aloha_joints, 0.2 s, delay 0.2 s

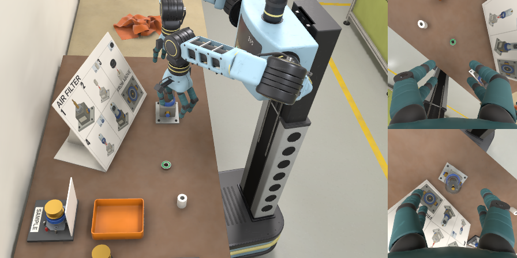R joints 98 41 -85 124 -79 95 151, 355 -97 231, 0 0 -100, -39 92 0, 105, tips 19 -61 133, 19 60 133, -19 60 133, -19 -60 133. L joints 143 42 -127 119 -55 76 5, 388 153 277, 0 0 -100, 57 -82 0, 60, tips 19 38 131, 19 -38 131, -19 -38 131, -19 38 131. Torso joints 748. Base. Camera 629 1024 1109, -23 -66 -72, -96 25 8
[2.501, 0.726, -2.216, 2.074, -0.963, 1.335, 0.089, 0.54, 0.019, 0.038, 0.131, 0.019, -0.038, 0.131, -0.019, -0.038, 0.131, -0.019, 0.038, 0.131, 1.716, 0.717, -1.486, 2.170, -1.380, 1.657, 2.635, 0.94, 0.019, -0.061, 0.133, 0.019, 0.060, 0.133, -0.019, 0.060, 0.133, -0.019, -0.060, 0.133, 0.748, 0.000, 0.000, 0.000]

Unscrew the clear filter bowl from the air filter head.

[2.501, 0.726, -2.216, 2.074, -0.963, 1.335, 0.089, 0.54, 0.019, 0.038, 0.131, 0.019, -0.038, 0.132, -0.019, -0.038, 0.132, -0.019, 0.038, 0.131, 1.676, 0.719, -1.531, 2.187, -1.443, 1.615, 2.725, 0.92, 0.019, -0.059, 0.131, 0.019, 0.060, 0.131, -0.019, 0.059, 0.131, -0.019, -0.059, 0.131, 0.748, 0.000, 0.000, 0.000]
